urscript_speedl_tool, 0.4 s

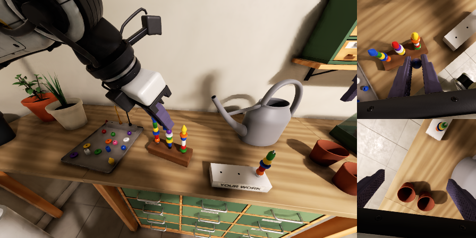R 418 116 192, 0 100 0, -24 0 97, 128. L -36 196 263, 31 87 38, 77 0 -64, 19. Base. Head 6 35. Camera 444, 0 57 82, 100 0 0

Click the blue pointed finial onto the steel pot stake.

speedl(in_tool([0.000, 0.000, 0.000, 0.00, 0.00, 0.00]), a=5) # right
rq_move(0) # right
speedl(in_tool([0.116, 0.226, 0.089, -0.30, -0.01, 0.51]), a=5) # left
rq_move(254) # left
set_base([0.000, 0.000, 0.000])
set_head([0.00, 0.00])
